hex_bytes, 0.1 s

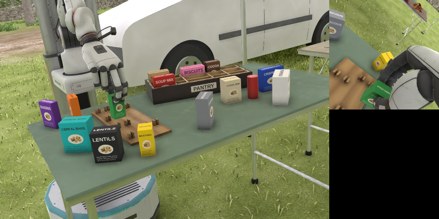R -213 338 1112, -1 100 0, 57 0 -82, 27, tips 22 43 176, 34 91 178, 9 91 178, -14 60 80, -31 60 73. Base. Camera 491, -4 34 94, 99 12 0

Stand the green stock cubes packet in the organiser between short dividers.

89D8487E08007FD81AE96800800800800800800800800800800800800800800800800800800
